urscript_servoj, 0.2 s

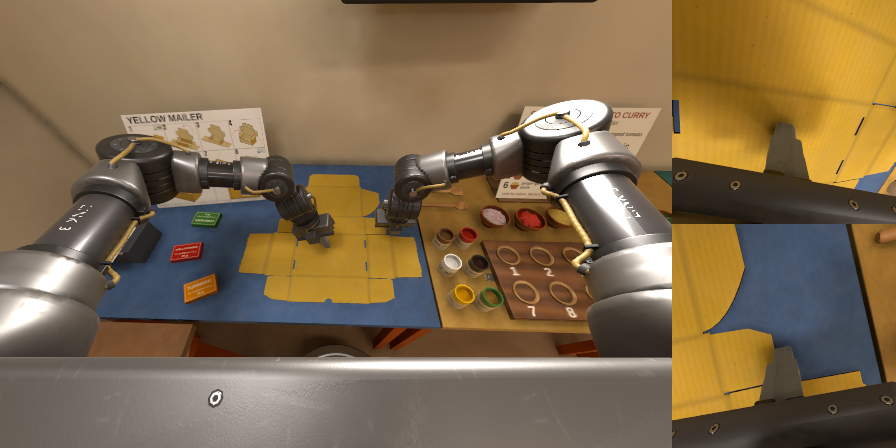R joints 90 19 -121 101 -60 -26 -7, 548 -176 15, 34 -6 -94, -4 -100 5, 0. L joints 81 17 -106 97 -52 -6 -16, 482 31 15, 0 -35 -94, -2 -94 35, 0. Torso joints 741. Base. Head 0 54. Camera 121 0 626, 58 0 -81, 0 -100 0
servoj([1.5668, 0.3300, -2.1142, 1.7669, -1.0451, -0.4571, -0.1276]) # right
rq_move(255) # right
servoj([1.4066, 0.3040, -1.8507, 1.6894, -0.9139, -0.1116, -0.2710]) # left
rq_move(255) # left
set_torso([0.741])
set_base([0.000, 0.000, 0.0000])
set_head([0.0011, 0.9507])

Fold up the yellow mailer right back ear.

servoj([1.5792, 0.3313, -2.1061, 1.7746, -1.0535, -0.4463, -0.1208]) # right
servoj([1.3937, 0.2989, -1.8590, 1.6717, -0.9088, -0.1114, -0.2821]) # left
set_base([0.000, 0.000, -0.0001])
